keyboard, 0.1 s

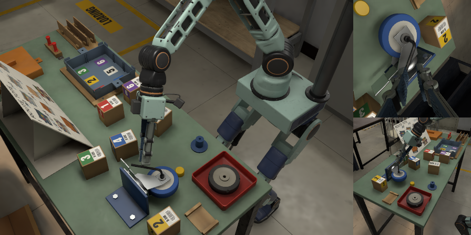R -84 869 621, -11 82 -56, 33 -50 -80, 18. Base. Camera 1025, 1 75 66, 100 -1 0

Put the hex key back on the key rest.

> d2 w5 k7 e5 l4
